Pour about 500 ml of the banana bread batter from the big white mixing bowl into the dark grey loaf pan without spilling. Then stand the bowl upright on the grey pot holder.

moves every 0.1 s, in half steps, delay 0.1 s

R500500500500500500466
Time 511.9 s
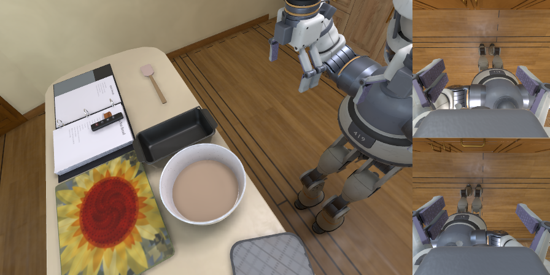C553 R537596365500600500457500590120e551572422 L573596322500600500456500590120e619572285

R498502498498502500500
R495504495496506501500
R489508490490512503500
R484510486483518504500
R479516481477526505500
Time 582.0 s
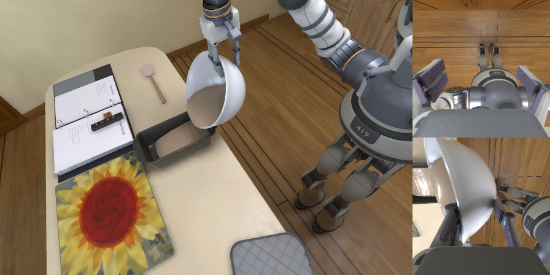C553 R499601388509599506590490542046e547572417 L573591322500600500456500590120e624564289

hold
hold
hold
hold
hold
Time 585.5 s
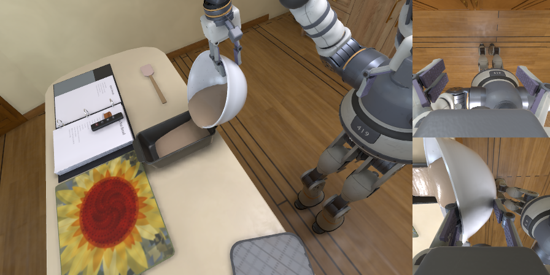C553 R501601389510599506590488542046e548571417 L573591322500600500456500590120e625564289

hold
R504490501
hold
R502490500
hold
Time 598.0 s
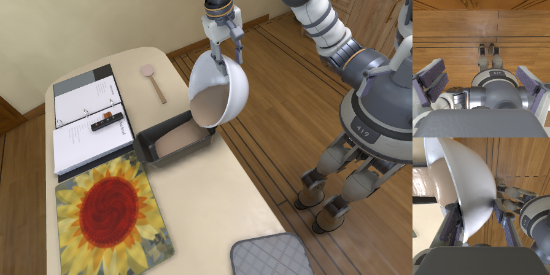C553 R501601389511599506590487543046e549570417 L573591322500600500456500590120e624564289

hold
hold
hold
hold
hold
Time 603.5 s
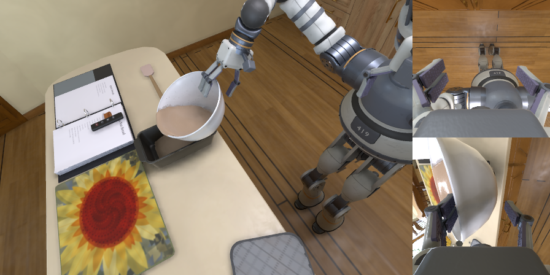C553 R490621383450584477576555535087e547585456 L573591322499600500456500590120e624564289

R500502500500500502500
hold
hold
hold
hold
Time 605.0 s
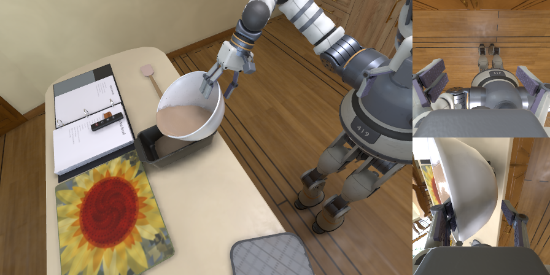C553 R490622383449583477575556534076e547586457 L573591322500600500456500590120e624564289

hold
R500500500
hold
hold
R500496498
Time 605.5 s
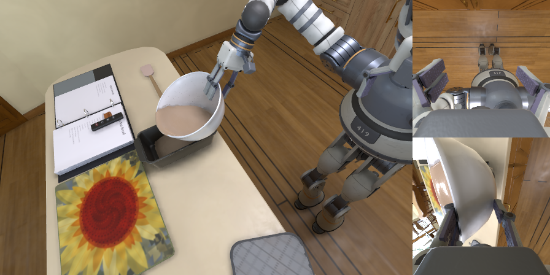C553 R490622383450584478576555535047e546586457 L573591322500600500456500590120e624564289

R500494498
R500490498e495508503
R500484498e493510503
R500478500497500504500e495510505
R502474500495498509500e501508510
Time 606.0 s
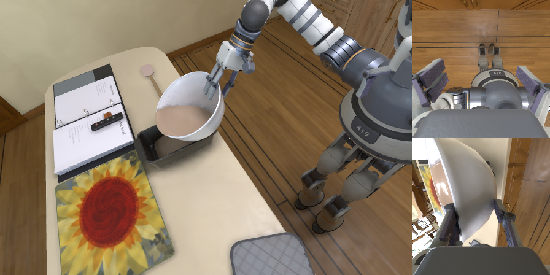C553 R490621383451584478576554535047e545587456 L573591322500600500456500590120e624564289

R502474500491498517497e503514519
R500482500491500521500e504518525
R498490500489500523500e502526527
R496494499489498523500e502526527
R498494500489498523500
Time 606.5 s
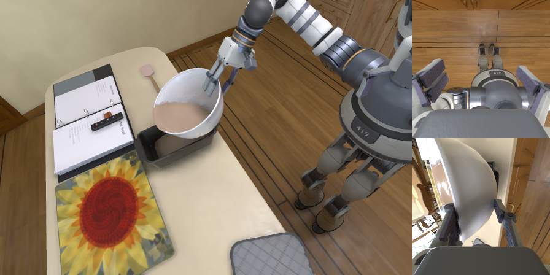C553 R490619383445580475572560533048e545590458 L573591322499600500456500590120e624564289

R498494500489498521500e501528524
R498496498489500523500
R498500500489498523500e499536524
R498500500491498521500
R498498500491498523500e497538522
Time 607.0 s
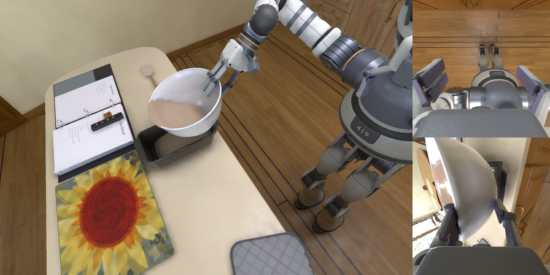C553 R489619383435570470563572529048e544596463 L573591322500600500456500590120e624564289

R496498497489500523500
R498492498489498523500
R498492500489498519500e503526519
R500492500491498519500e500528514
R498496500491500517500e498528512
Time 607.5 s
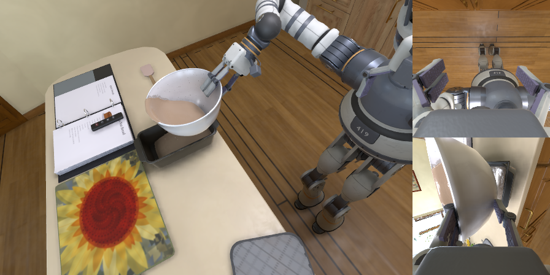C553 R488620382428560465554580526048e544602466 L573591322500600500456500590120e624564289

R498496500494500513500
R500494502494500511500
hold
R502490500
hold
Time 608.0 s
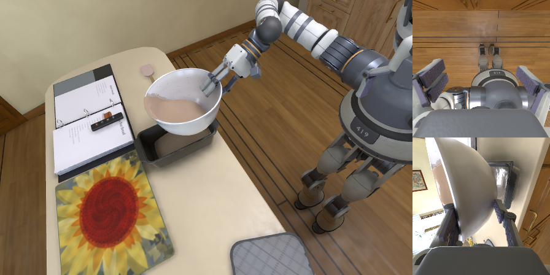C553 R487620382426556464550583524048e543605467 L573591322500600500456500590120e624564289

hold
hold
hold
hold
hold
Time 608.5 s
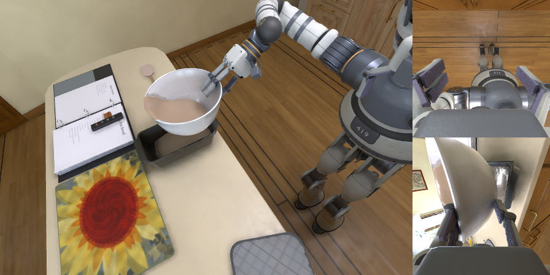C553 R487620382425555463550583524048e543604467 L573591322500600500456500590120e624564289

hold
hold
hold
hold
hold
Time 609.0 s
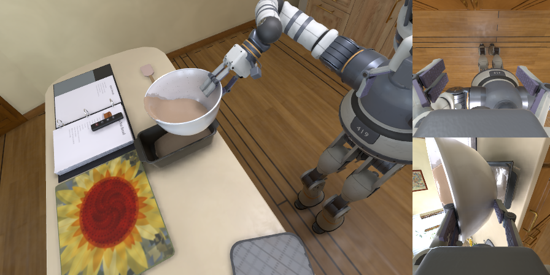C553 R487621382426556464551583524048e543604467 L573591322500600500456500590120e624564289

hold
hold
hold
hold
hold
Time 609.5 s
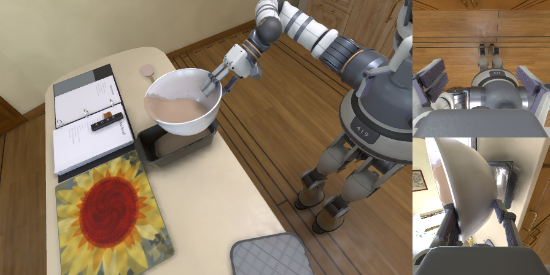C553 R487621382426556464551583524048e543604467 L573591322500600500456500590120e624564289

R505492497
R508494489495496509500
R514494474495492509500
R520494460495488509500
R526492445495484509500
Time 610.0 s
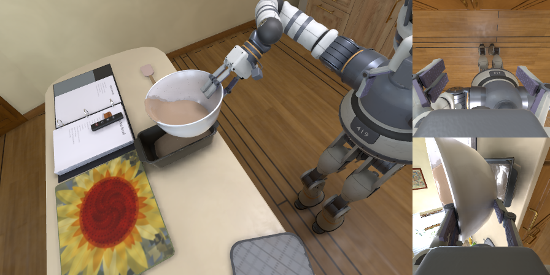C553 R488621379427556461550583525048e542603465 L573591322500600500456500590120e624564289

R532494434494480511500
R536496418494474511500
R540500409495474509500
R542502403493472507500
R540502403493472507500
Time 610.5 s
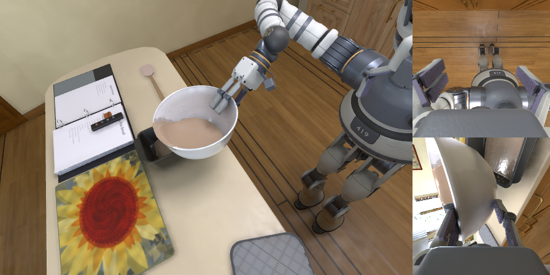C553 R496622360435555448544583534048e538597456 L573591322500600500456500590120e624564289

R538502404493472509500e474494446
R536502406493472509500
R536502408493474509500
R534502408493474507500
R531502412493476507500
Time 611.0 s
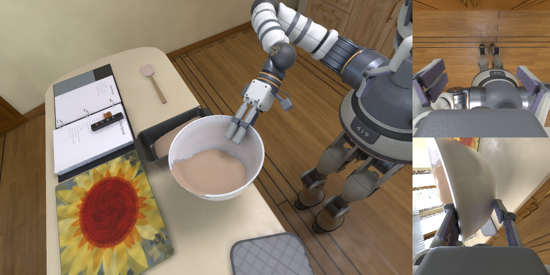C553 R504625339448555435535583543048e533595444 L573591322500600500456500590120e624564289

R529502413491476507500
R528504417491476505500
R526502417491476505500
R524502419489478504500e484520443
R522500420489480506500
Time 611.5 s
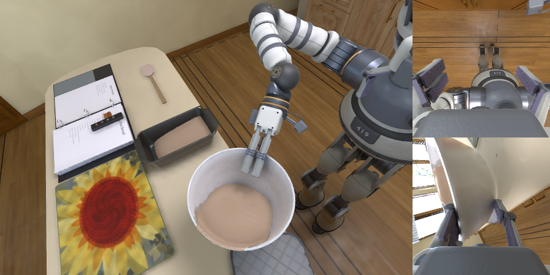C553 R511628317463556426526583550048e530593427 L573591322500600500456500590120e624564289

R521502424489482504500
R521502426489480504500
R519504428489482504500
R516504430489482504500
R516508434489484504500
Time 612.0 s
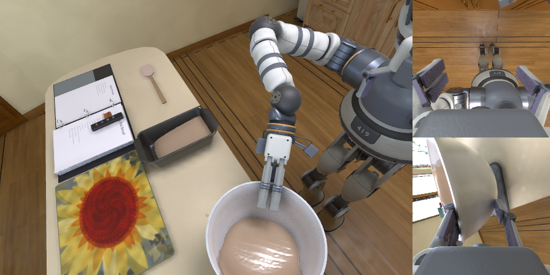C553 R517631298477556420516583553048e528596411 L573591322500600500456500590120e624564289

R513510441490486503500
R506518458490492503500
R499524478e490532484
R495526495490500503500e488528498
R498522502492500501500
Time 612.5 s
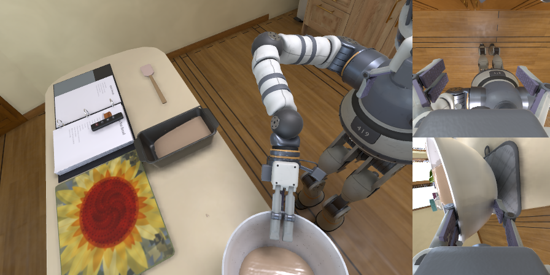C553 R521637285484556418510583555048e529601400 L573591322500600500456500590120e624564289

R497514504494498501500
R495510503494502501500
R495508503492500501500
R496506501492502499506
R496506501494500499500
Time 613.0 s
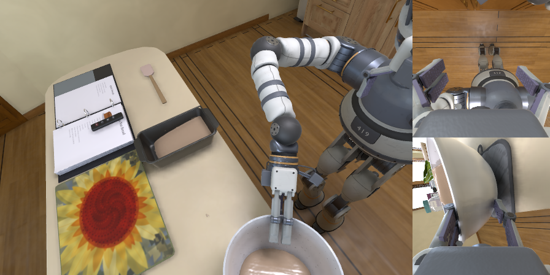C553 R521643285485556419509583555048e528603400 L573591322499600500456500590120e624564289

hold
hold
hold
hold
hold
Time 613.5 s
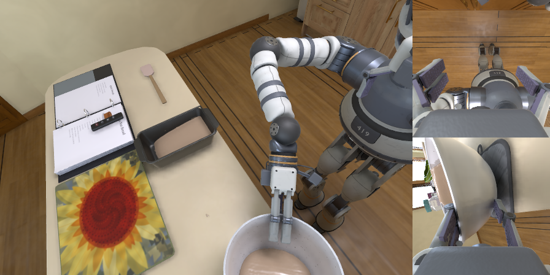C553 R521643286485555418509583555047e528604400 L573592322500600500456500590120e624564289

R500496502496500501500
hold
R500496502496500501500
hold
R501494504496500501500
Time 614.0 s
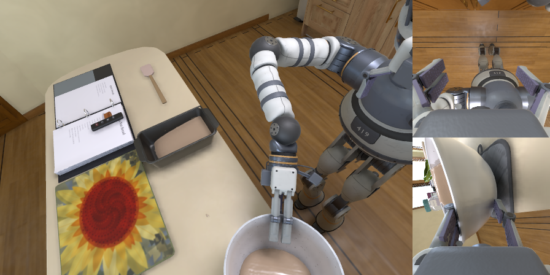C553 R521643286485555418508583555047e528604400 L573591322500600500456500590120e624564289

hold
hold
R500494502
hold
R500500500498500500539
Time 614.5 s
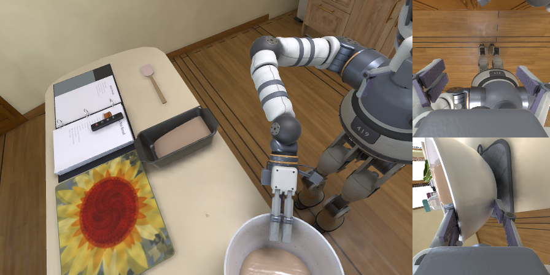C553 R521643286485556419508583555047e528603400 L573591322500600500456500590120e624564289

hold
R500500500
hold
hold
hold
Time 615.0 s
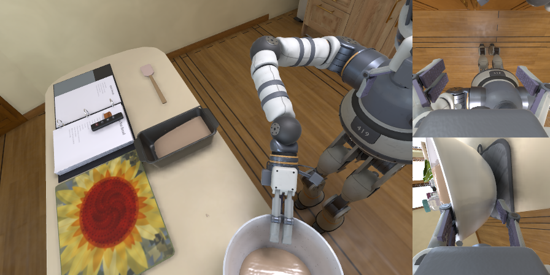C553 R521643286485556418509583555069e528603400 L573591322500600500456500590120e624564289

hold
hold
R500498502500500498500
R497496508501502496500
R497488520499502496500
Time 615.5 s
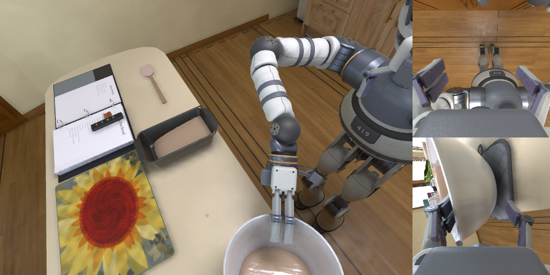C553 R521643286485555418509583555087e527604401 L573591322500600500456500590120e624564289

R503476535
R508458554500500500533
R512446568
R514444573
R513452566
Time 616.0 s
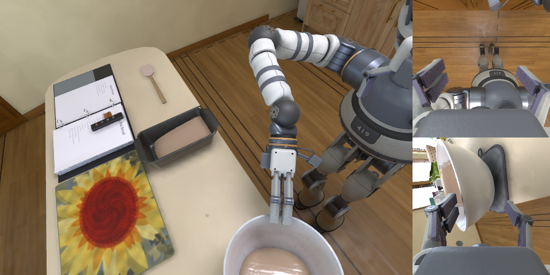C553 R523635298485555418510583554087e527598414 L573591322500600500456500590120e624564289

R509462550e502490553
R505474533
R504484517
R503494508
hold
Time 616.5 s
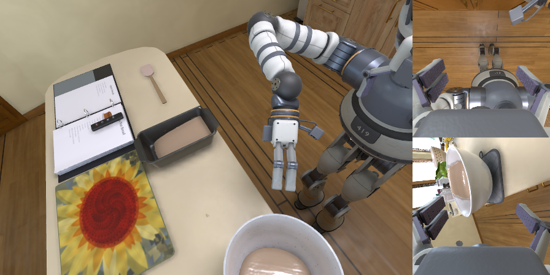C553 R524628307485555418510583554120e528596421 L573591322500600500456500590120e624564289

hold
hold
hold
hold
hold
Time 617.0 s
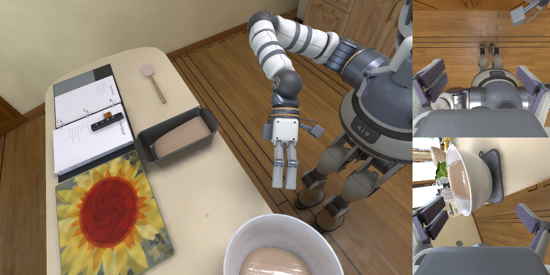C553 R524627307485556418511583555120e528596422 L573591322500600500456500590120e624564289

hold
hold
hold
hold
hold
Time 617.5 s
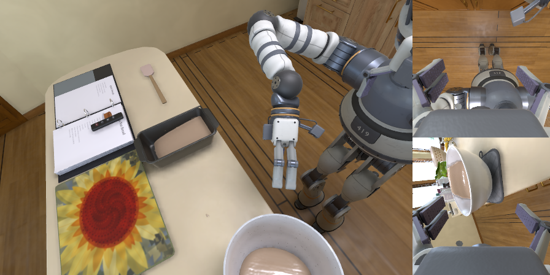C553 R524627307485556418510583555120e528596422 L573591322500600500456500590120e624564289

hold
hold
hold
hold
hold
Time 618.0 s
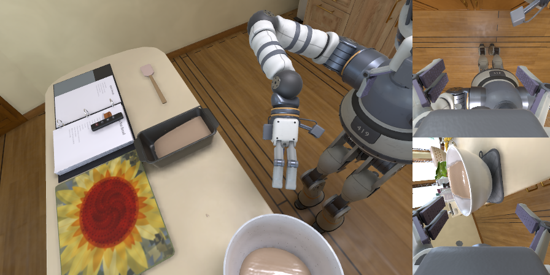C553 R524627307485556418510583555120e528596422 L573591322500600500456500590120e624564289

done
